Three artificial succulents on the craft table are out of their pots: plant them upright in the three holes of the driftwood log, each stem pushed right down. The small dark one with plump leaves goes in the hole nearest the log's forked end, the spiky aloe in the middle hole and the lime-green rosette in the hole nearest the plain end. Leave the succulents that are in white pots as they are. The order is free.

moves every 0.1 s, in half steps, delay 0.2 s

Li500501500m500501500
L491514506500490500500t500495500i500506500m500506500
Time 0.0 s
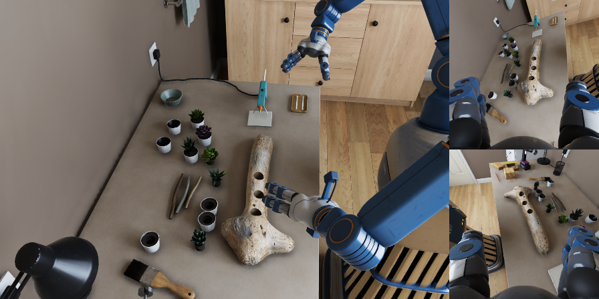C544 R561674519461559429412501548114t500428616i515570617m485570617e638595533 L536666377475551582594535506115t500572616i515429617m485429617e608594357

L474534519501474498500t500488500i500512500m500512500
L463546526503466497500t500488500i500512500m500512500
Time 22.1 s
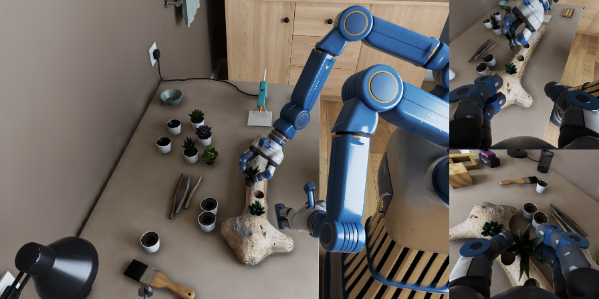C544 R515719446438557446431492572030t500474616i516525617m484527618e588628505 L540702397473560575595504531056t500540616i516462617m485461617e574620412

R507514494m501495498
hold
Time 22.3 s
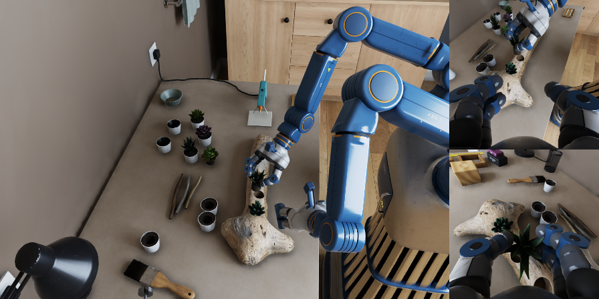C544 R518721443440557444428492569030t500473616i516525617m484527618e587629504 L540702397473560575595504531056t500540616i516462617m485461617e574620412

hold
hold
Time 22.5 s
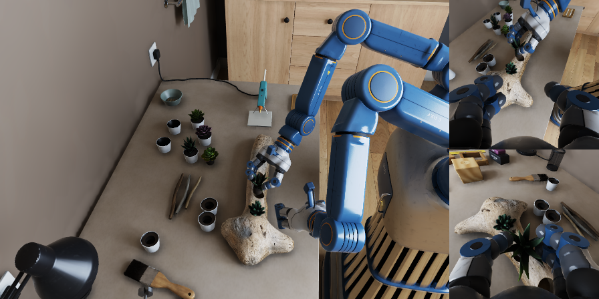C544 R519723443440557444428493569031t500473616i515526617m484528618e587630504 L540702397473560575595504531056t500540616i516462617m485461617e574620412

hold
R502502500503500495500
R503508497504500493500
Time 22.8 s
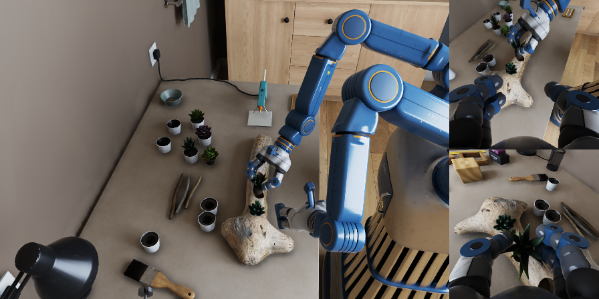C544 R519723443440557444428493569031t500473616i515526617m484527617e587630504 L540702397473560575595504531056t500540616i516462617m485461617e574620412

R503514497
R502522500502500500500
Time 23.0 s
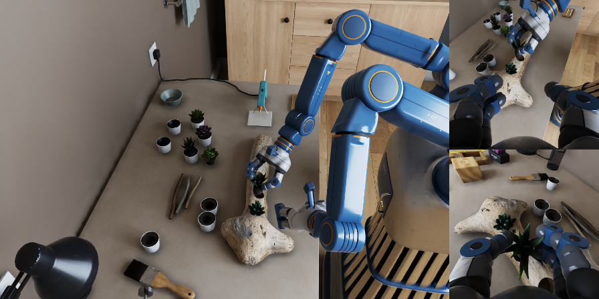C544 R519724443441558444428493569031t500473616i515526617m484527617e587630504 L540702397473560575595504531056t500540616i516462617m485461617e574620412

R500526500
R500526500
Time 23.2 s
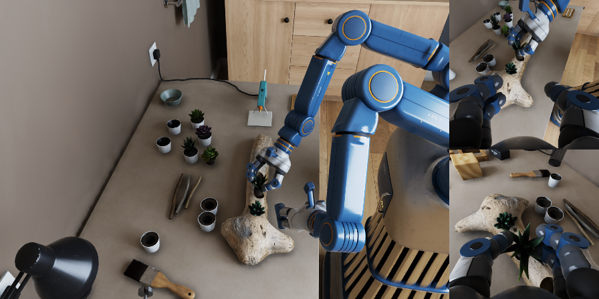C544 R520725442442560445428494569031t500473616i515526617m484527617e586631503 L540702397473560575595504531056t500540616i516462617m485461617e574620412

R500526500e495524503
R502526500
